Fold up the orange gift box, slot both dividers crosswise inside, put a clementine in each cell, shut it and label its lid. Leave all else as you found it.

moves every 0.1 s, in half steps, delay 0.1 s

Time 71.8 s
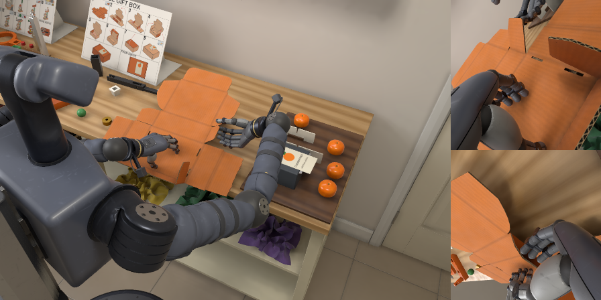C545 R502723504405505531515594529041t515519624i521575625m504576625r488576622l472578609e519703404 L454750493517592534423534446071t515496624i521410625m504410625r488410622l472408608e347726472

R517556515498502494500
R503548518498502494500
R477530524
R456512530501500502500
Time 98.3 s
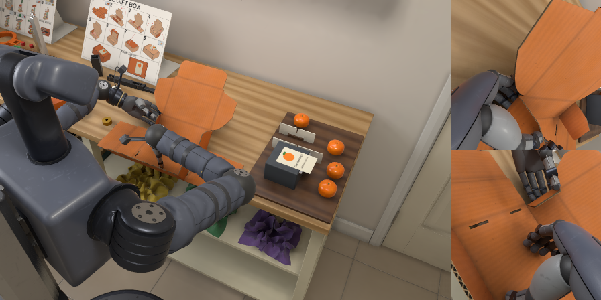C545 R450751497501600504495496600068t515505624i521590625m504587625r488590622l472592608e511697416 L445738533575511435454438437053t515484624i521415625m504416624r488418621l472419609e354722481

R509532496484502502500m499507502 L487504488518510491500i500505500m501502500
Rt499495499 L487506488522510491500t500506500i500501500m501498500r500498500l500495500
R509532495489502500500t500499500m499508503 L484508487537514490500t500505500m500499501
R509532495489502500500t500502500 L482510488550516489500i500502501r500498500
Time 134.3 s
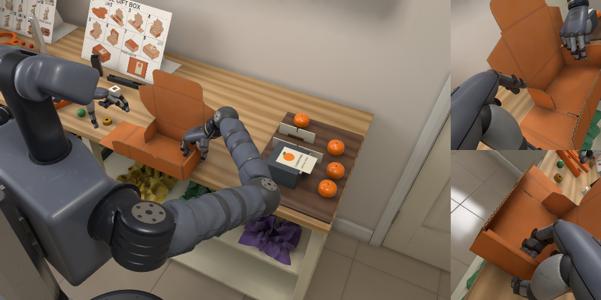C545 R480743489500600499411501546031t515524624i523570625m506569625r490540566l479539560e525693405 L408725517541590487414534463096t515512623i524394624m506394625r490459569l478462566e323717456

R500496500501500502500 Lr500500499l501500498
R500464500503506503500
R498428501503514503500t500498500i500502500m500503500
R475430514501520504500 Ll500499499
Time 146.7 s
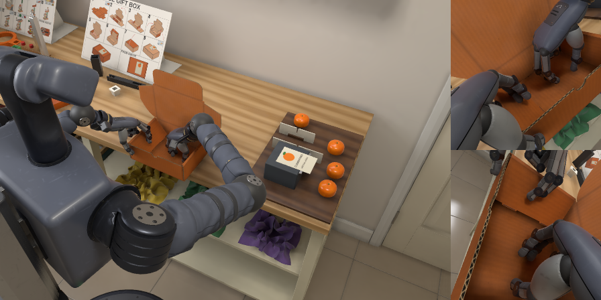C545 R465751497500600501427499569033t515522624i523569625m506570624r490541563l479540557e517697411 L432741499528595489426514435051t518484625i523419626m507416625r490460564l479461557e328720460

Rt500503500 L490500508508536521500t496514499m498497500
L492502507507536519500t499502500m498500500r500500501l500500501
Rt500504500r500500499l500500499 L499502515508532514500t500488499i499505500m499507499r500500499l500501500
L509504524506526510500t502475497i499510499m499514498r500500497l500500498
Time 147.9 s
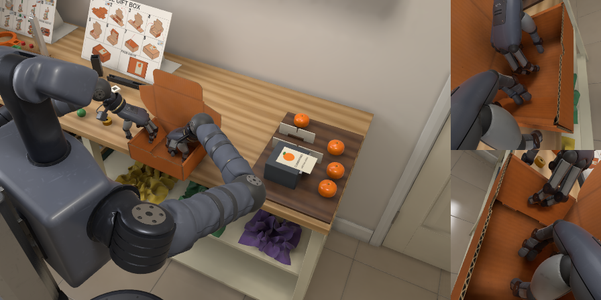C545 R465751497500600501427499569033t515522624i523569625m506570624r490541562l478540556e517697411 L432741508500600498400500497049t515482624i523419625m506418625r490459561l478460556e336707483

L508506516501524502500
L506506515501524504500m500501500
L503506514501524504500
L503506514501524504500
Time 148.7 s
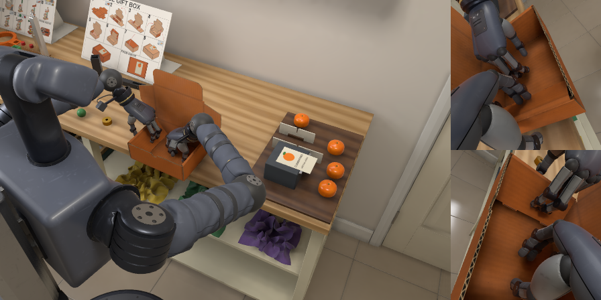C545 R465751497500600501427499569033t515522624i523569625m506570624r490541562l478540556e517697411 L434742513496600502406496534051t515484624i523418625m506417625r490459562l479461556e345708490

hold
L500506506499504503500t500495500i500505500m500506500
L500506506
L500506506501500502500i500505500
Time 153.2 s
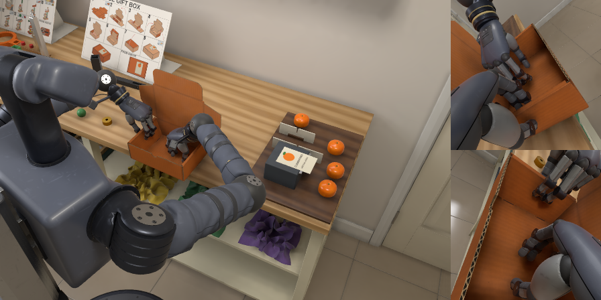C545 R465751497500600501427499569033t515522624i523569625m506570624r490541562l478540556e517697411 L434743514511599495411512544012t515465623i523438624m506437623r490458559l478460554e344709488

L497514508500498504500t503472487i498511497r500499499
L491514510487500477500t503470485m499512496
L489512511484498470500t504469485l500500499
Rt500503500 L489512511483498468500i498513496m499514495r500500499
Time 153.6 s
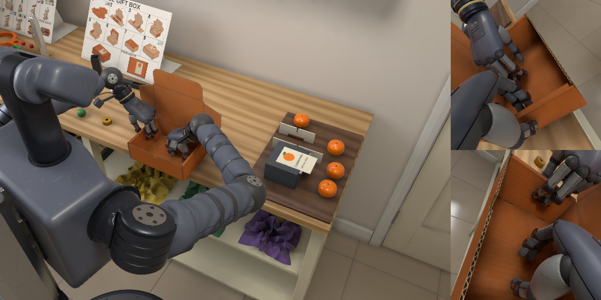C545 R465751497500600501427499569033t515522624i523569625m506570624r490541562l478540556e517697411 L434743514506600498411506544012t515465623i523438624m506437624r490457558l479459553e345708489

L491510510483500468500t504470485i498515495m500515494
L493508509483500468500i498517494m500517492
L493508509483498466500
L493506509482498464500t504471485i498519493m499519491r500499499
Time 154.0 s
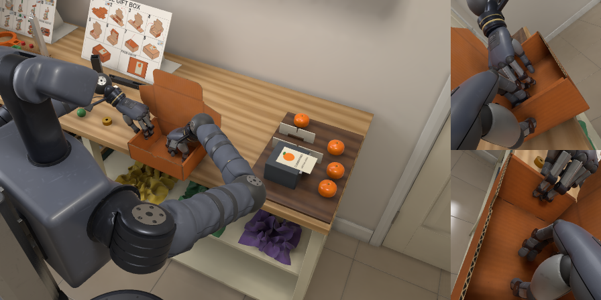C545 R465751497500600501427499569033t515522624i523569625m506570624r490541562l478540556e517697411 L433743514530594485416534542011t515462622i523436625m507435625r490458557l478459552e342712484

L494504507483500466500t504471485i497520492m498521490l500499499
Rt500504500 L494502507483500466500t503475488i497520492m498520490
L494500507482500464500t503480491i498518493m499519490r499500499
L497500508486500469500t504477489i498521492m500521489
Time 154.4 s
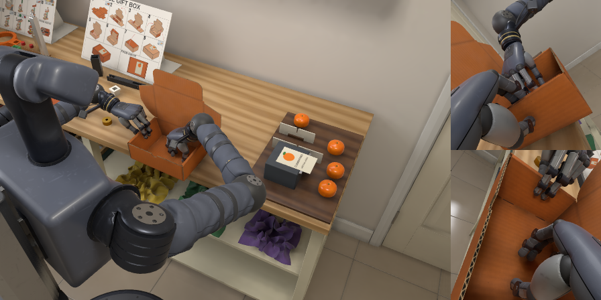C545 R465751497500600501427499569033t516522624i523569625m506570624r490541562l478540556e517697411 L432744515553581474427559535011t515460621i523434626m505434627r490457557l478458551e343719478

Rr500501499 L498500507492500484500t505473486i497523491m499523487r500500499
hold
hold
L503498503509500518500
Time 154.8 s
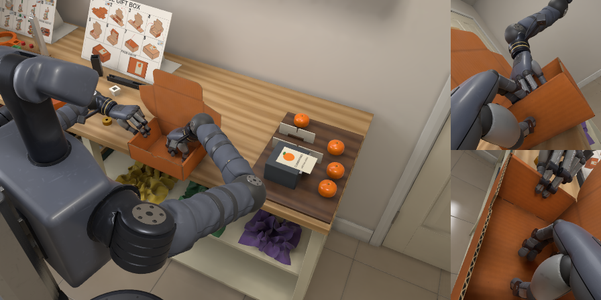C545 R465751497500600501427499569033t516522624i523569625m506570624r490541561l478540556e517697411 L432743515562572470435569532012t515461621i523434626m507433627r490457556l478458551e346722476

L509498501520500540500
L509500501523500547500
L509504501523500549500
Rt500503500 L511508500525500553500t505471485i498519492m499520490
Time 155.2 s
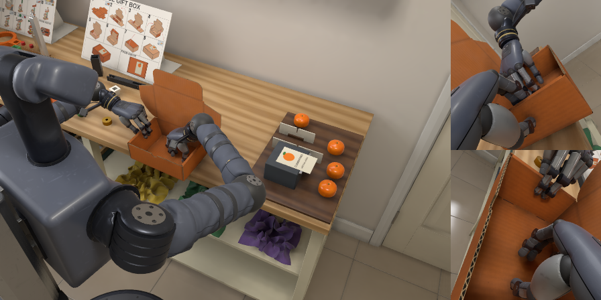C545 R465751497500600501427499569033t515522624i523569625m506570624r490541561l478540556e517697411 L433743515542588480421547539011t515462622i523436625m506436625r490457556l478458551e342716480

Rr500499501 L511512500525498553500
L509516501525498553500t505468483i498516494m499517493
L507518502521500550500t505466482i498514496m498515494
L498518505508500521500
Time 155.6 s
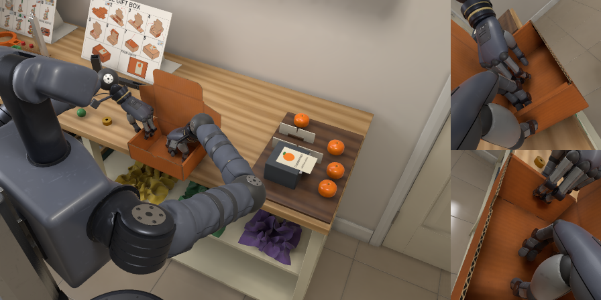C545 R465751497500600501427499569033t515522624i523569625m506570624r490541562l478540556e517697411 L434742514506600498410507544011t516466623i523440623m507439622r490457556l478458551e345708490

L491518510492498486500t505463480i498511497m498514495
L487516511485498472500
L487516511484500470500
L489514511483500468500i498514495
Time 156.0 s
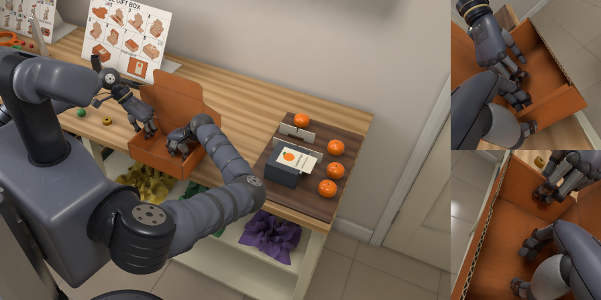C545 R465751497500600501427499569033t515522624i523569625m506570624r490541562l478540556e517697411 L434742514510599496411511544011t515465623i523439624m505438624r490457556l478458551e344708489

L491512510483500468500
L493512509483498468500t505468483i498516494m500517492
L493510509483498466500
L493508509483500466500i497518493m500519490
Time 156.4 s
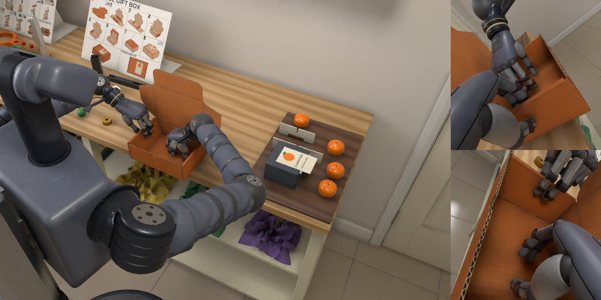C545 R465751497500600501427499569033t515522624i523569625m506570624r490541562l478540556e517697411 L433743514535592483417538541010t515462622i523437625m505436625r490457556l478458551e341713483

L495506508483500466500
L494504507483500466500t505472486i497520492m499521489
Rt500504500 L496504506483500468500t504476489i498519493m498520490
Rr500501499 L498502505489500478500t504473487i498521492m497522488
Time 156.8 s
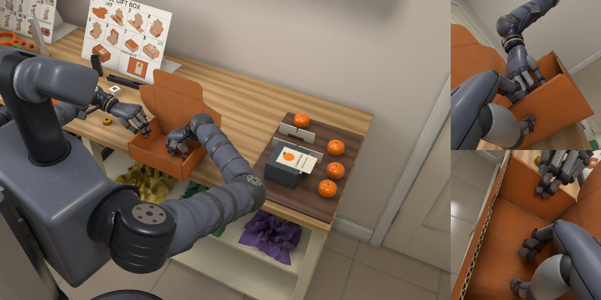C545 R465751497500600501427499569033t516522624i523569625m506570624r490541562l478540556e517697411 L432743515557578473430563534010t515460621i523435626m508435626r490457556l478458551e344720477

L500500504i498522491
hold
Lt505473486m500522487
L502500506499500498500
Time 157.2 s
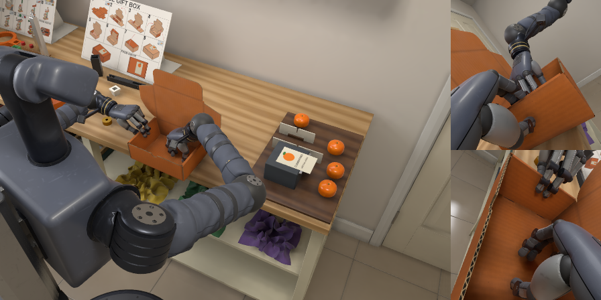C545 R465751497500600501427499569033t516522624i523569625m506570624r490541561l478540556e517697411 L432743515562573470435569532011t515461621i523435625m504435627r490457556l478458551e345722476

Rt500503500 L503500503507500517500
L507500502516500537500
L509502501523500547500
Rr500500501 L511506500524498551500i498518493m502520489
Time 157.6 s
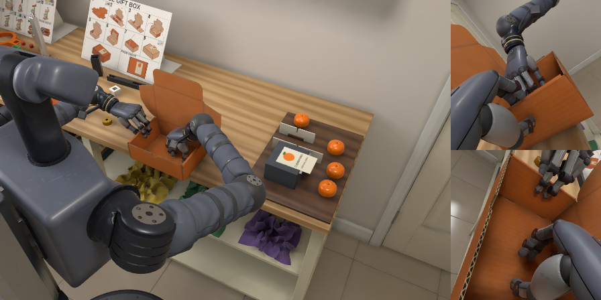C545 R465751497500600501427499569033t516522624i523569625m506570624r490541561l478540556e517697411 L432743515550583475426556537009t514461621i523437625m503436625r490457556l478458551e343718479

L511510500524498551500
L511512500525500553500t505470484m500517491
L510516498525500554500t504469484i498515495m497516493
L508518499523498549500
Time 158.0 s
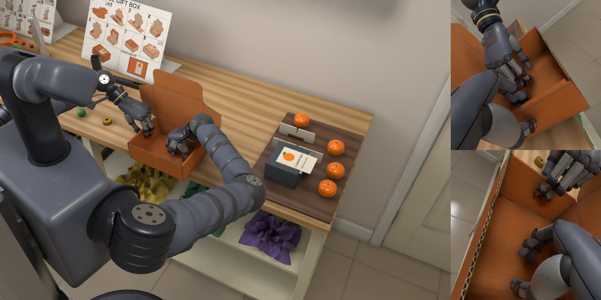C545 R465751497500600501427499569033t515522624i523569625m506570624r490541562l478540556e517697411 L434742514515599493412517544008t516464622i523440623m508440622r490457556l478458551e343708488

L501516504507498519500t504466482i498512496m499513495
L493516509490500487500
L489516511484500470500t505464480i499509496
L489514511483498468500
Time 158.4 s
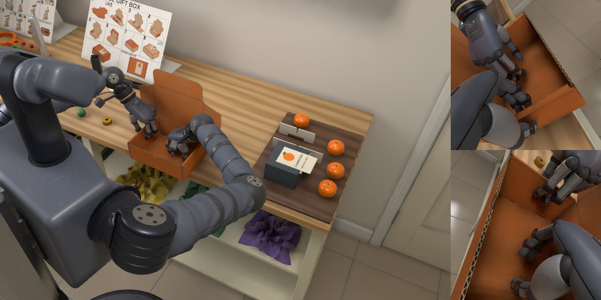C545 R465751497500600501427499569033t515522624i523569625m506570624r490541562l478540556e517697411 L434742514503600499410503544009t515465623i522442623m505441622r490457556l478458551e345707491

L491514510483498468500t505467482i499513495
L493512509483500466500
L492510507481500467500t504470484m500516492
L494510507481500467500
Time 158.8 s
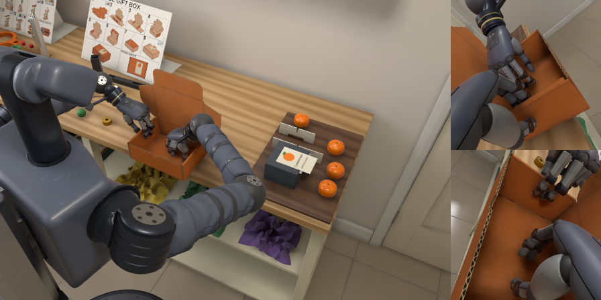C545 R465751497500600501427499569033t515522624i523569625m506570624r490541562l478540556e517697411 L433743515529595487415531542008t515462622i524438624m505438624r490457556l478458551e341711485

L494508507483500466500t504471485i497517493m500518491
L494506507483500466500t503476489i497516494m500517492
L496504506483500466500t503478490i497515494
L496502506483500466500t502485494i498512496m501514493
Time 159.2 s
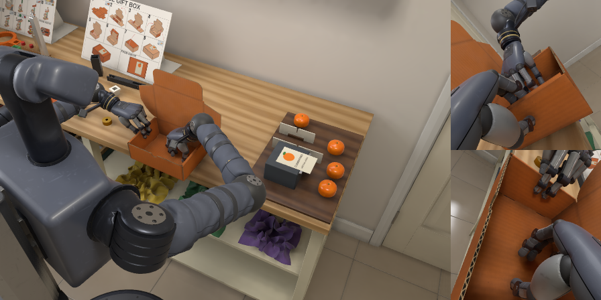C545 R465751497500600501427499569033t516522624i523569625m506570624r490541562l478540556e517697411 L432743515551582475426557536007t515459621i524437625m505437625r490457556l478458551e342717479

L498500505489500478500t503481492i497515495m500516492e512514491
L500500504t503477489i497519493m500518490
L500500504498500494500t504473487i497522492m499520489
hold
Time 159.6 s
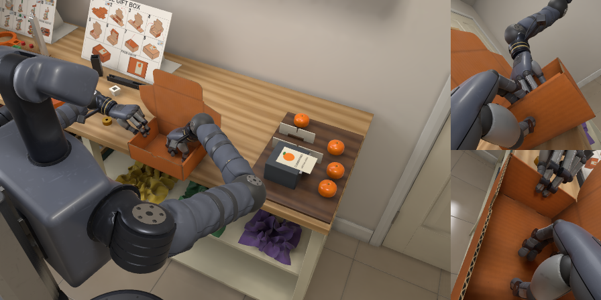C545 R465751497500600501427499569033t516522624i523569625m506570624r490541562l478540556e517697411 L432743515562572470435569532010t515461621i523435625m506436626r490457556l478458551e344721477

L501500504497500499500i497521492
L503500503507502517500m499519488
L507500502516502537500
L510502498523500547500
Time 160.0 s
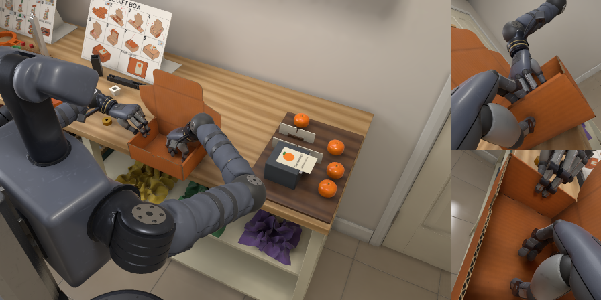C545 R465751497500600501427499569033t516522624i523569625m506570624r490541562l478540556e517697411 L432743515557577472431563534008t515460621i524437624m507437626r490457556l478458551e343719478

L510506498524500551500
L510508498524500551500t504472486i497515494m497517491
L510512498524500551500
L510514498525500553500t504470484i498513495m498514493
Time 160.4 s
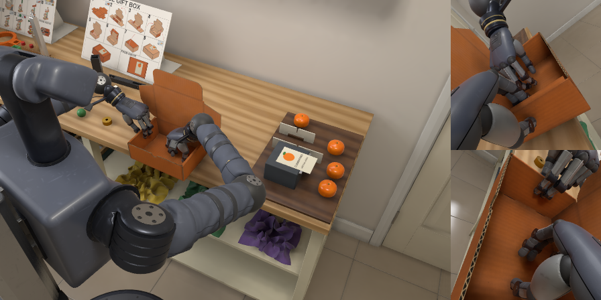C545 R465751497500600501427499569033t515522624i523569625m506570624r490541562l478540556e517697411 L433743515524596489413526542006t515462622i523441623m507440623r490457556l478458551e341709486

L511516500523500547500
L504516505507498517500m500512495
L497514508490498485500t505468482i499510496m500511496
L491514510483500468500
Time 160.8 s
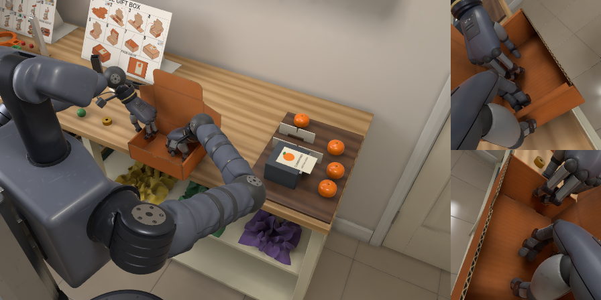C545 R465751497500600501427499569033t515522624i523569625m506570624r490541562l478540556e517697411 L434743514497600502410496544006t515463623i522443622m505442621r490457556l478458551e346705492

L493512509483500466500
L495510508483500466500
L494510507481500467500t504471484i499513495m500514494
L494510507480500465500
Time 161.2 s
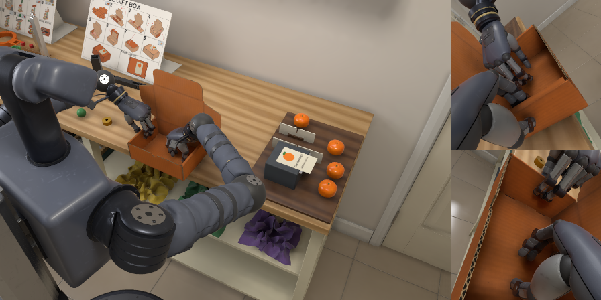C545 R465751497500600501427499569033t515522624i523569625m506570624r490541562l478540556e517697411 L433743515522597490413524543005t515461621i522440623m505440623r490457556l478458551e341708487

L494508507482500464500t504473486
L496506506482500464500
L496504506482500464500t504473486i498517494m498518491
L496502506482500464500t503479491i498514495m499516493
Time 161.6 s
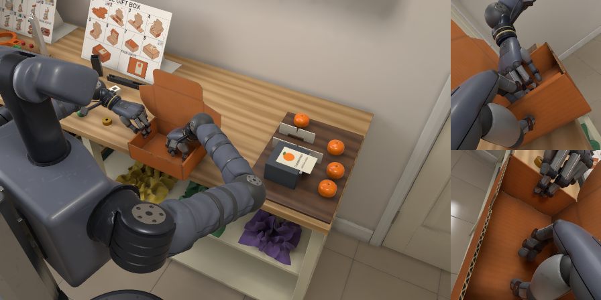C545 R465751497500600501427499569033t516522624i523569625m506570624r490541562l478540556e517697411 L432743515546586478423551538004t515458620i523440624m507439624r490457556l478458551e341715481

Rt500504500r499500499 L496502506483500468500t503480492
L498502507489500478500t504475489i497519493m501517491
L500502504494500490500t504471486i497523492m498519489
Lt504471485i497524491
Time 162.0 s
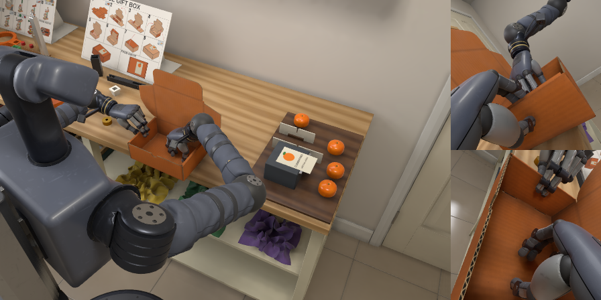C545 R465751497500600501427499569033t516522624i523569625m506570624r490541561l478540556e517697411 L432743515562573470435568532008t515460621i523435625m507439626r490457556l478458551e344720477

hold
L501502504499502496500t504473487i497521493m500518489
Rt500503500 L503502503506500510500t504477490i497519494m500516490
L507502502513500529500t503480492i497517495m500515491e480468521
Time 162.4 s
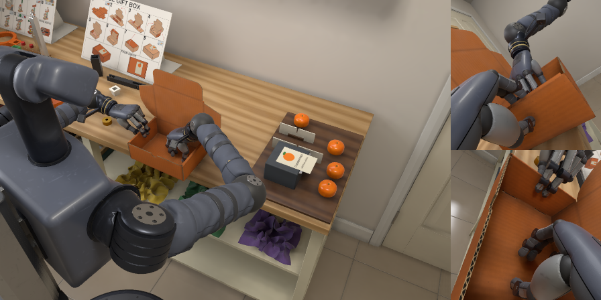C545 R465751497500600501427499569033t516522624i523569625m506570624r490541561l478540556e517697411 L432743515561574471433567532007t515460621i524436625m506439626r490457556l478458551e344720477

L508502499519502538500t502483493i497515495m499514492
L510506498520502540500t502484494i498512496m499512493
L512508498518500542500t502485494i498510497
L512510498520500541500t502486494i499509497m499510494
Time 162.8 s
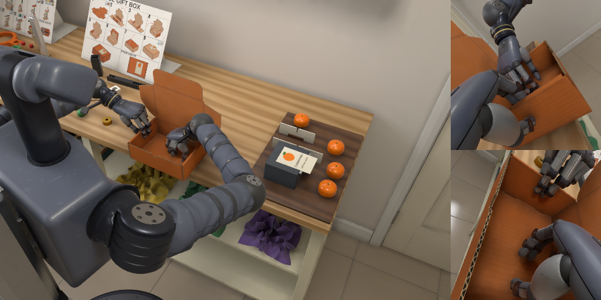C545 R465751497500600501427499569033t515522624i523569625m506570624r490541561l478540556e517697411 L433743515537591482418541540004t515460622i523441624m506440624r490457556l478458551e340711483

L511514500520500540500t502486495i499507498m500509496
L509520501516498537500
L507524502511498528500
L506528500508500521500t502485494m499507497
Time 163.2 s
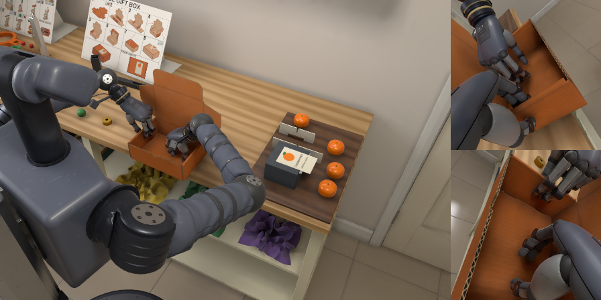C545 R465751497500600501427499569033t515522624i523569625m506570624r490541561l478540556e517697411 L433743515508600497410509543004t515461622i523442624m506441623r490457556l478458551e343705490

L504530500507502517500i499505498
L504530500504500516500
L503534501502500512500i499506498m500506499
L501536502501500508500
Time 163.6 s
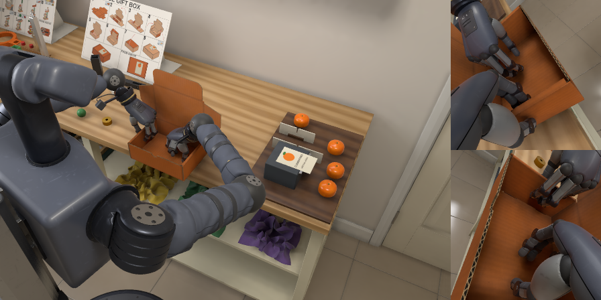C545 R465751497500600501427499569033t515522624i523569625m506570624r490541561l478540556e517697411 L434745514496600504410495543004t515462623i523443624m506442622r490457555l478458551e346705492

L501540502498500507500
L501542502
Ri501501500r500500501 L499540503496500506500
hold
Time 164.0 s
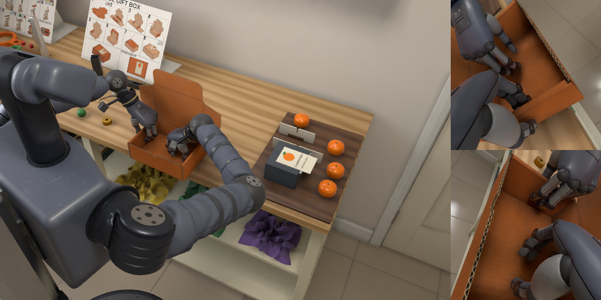C545 R465751497500600501427499569032t515523623i523569625m506570624r490541561l478540556e517697411 L434746514493600507410491543004t515464623i523445623m506444623r490457553l478458551e347705493

hold
Rt501503500m500499500
R502528499t501505500i500499500r500500499l501501499 L497534503493500503500t503477491i499505498m500506497
R502520499r500500498l501501498 L497526503490500497500t504471487i499508497m499509496
R503512501r500500497 L495514504487500494500t504470486i499509496m499509495
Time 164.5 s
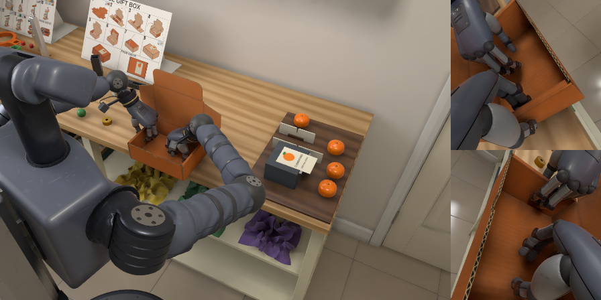C545 R465751497500600501427499569032t515523623i523570625m506570624r490541562l479540556e517697411 L434746514493599508411490544004t515464623i523445623m506444623r490457553l478458551e347705493

R501504502t501503500l500500499 L495504504488500492500t504469485i498511496m499511495
R501496502t501502500i500499500m500501500r500500499 L495498504489500489500
R500494500t500500501r500500501l500500501 L495496504t505469485
Rt500498500i501501500r500500502l501500502
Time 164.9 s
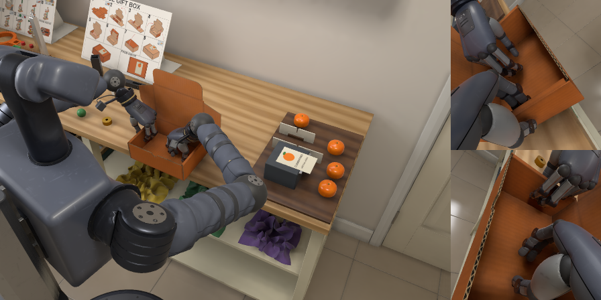C545 R465751497500600500427500569029t515526624i523570625m506570624r490541559l478540554e518696411 L434745515499600503411498545004t515464623i522445624m505444623r490456555l478458551e345705492

Rt500496501i501502501m500502501r500500504l500500503 Lt503473488m501510495
Rr500500504l500500503 L501500497497500499500t502477490i499510495m501509495
Ri500501500r500500502 Lt502480492i499509496m500507496
Rt500498500r500500502l500500502 Lt501480492
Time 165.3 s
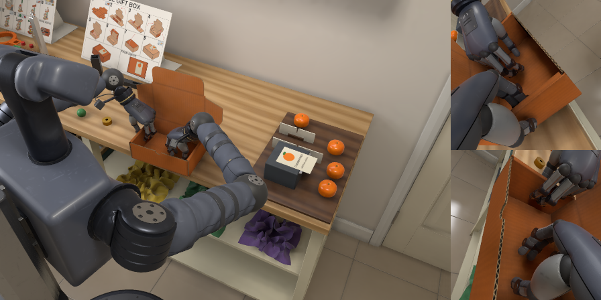C545 R465750497500600500427500568034t515523624i524572626m506572625r490541563l478540557e518696411 L434745515500600501411500545004t516463623i522443624m506444624r490457555l478458551e345705492

hold
Rt500498500 L499500498
Rr500499501l501499500 L499500496
R499502498l501499500
Re503496501
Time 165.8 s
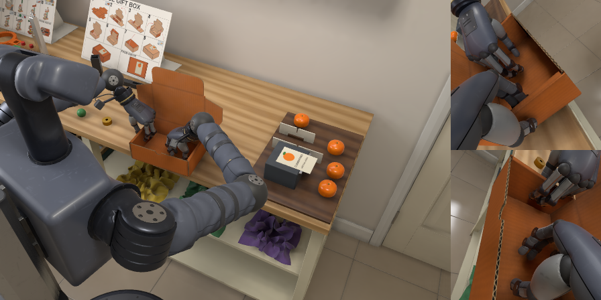C545 R465750497500600500427500568035t515521624i524572625m506572625r490541565l478540559e518696411 L433745514500600500411500545004t516463623i523443624m505444624r490457555l478458551e344705491

Rl500500501
hold
R503496503 L505500507
R508476516 L516500530
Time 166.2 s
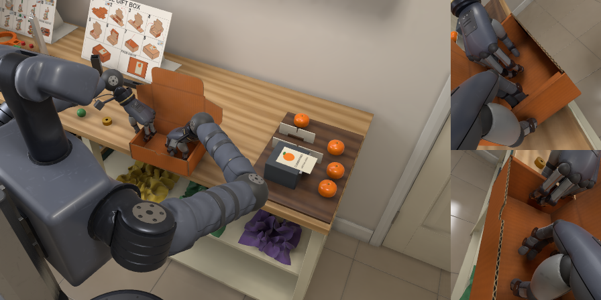C545 R465750497500600500427500568035t515521624i524572625m506572625r490540566l478539560e518696411 L433745514500600500411500545004t516463623i523443624m505444624r490457555l478458551e344705491

R513456527 L527500554498502501500
R517448532500498500500t500501500 L533500562500504500500t500480492i499510496m500508496
R517448532 L533500562t501478491i499511496m500509495
R520450529 L531500559500502500500t501475489i498512495m500511494
